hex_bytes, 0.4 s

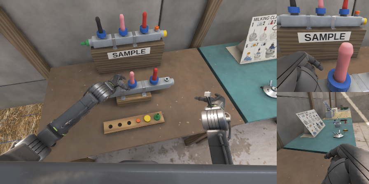R 317 525 305, -14 67 73, 98 0 19, 60, tips 13 -11 103, 13 88 104, 5 37 62, -9 34 55, -18 32 51. L -62 566 408, 63 74 22, 34 0 -94, 40, tips 13 -4 105, 13 -75 105, 6 -37 63, -9 -33 56, -18 -33 50. Base. Head 1 58. Camera 711, 0 85 53, 100 0 0

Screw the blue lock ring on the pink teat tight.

7FD81380C80080080041D80080080080080080080080080080080080080080080085E82985D8887F9761807800800800800800800800800800800800800800800800800800800800800
